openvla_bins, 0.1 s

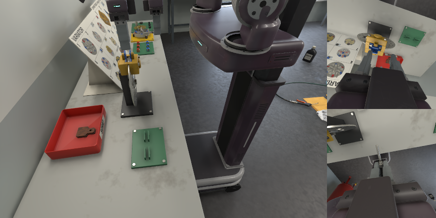R -26 -325 708, 4 73 68, -10 -67 73, 12. L -120 -210 534, 4 73 68, 17 66 -73, 50. Base. Camera 1303, -4 -73 -68

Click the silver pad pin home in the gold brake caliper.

130 137 119 128 128 128 0 138 134 115 128 120 119 137 128 128 128
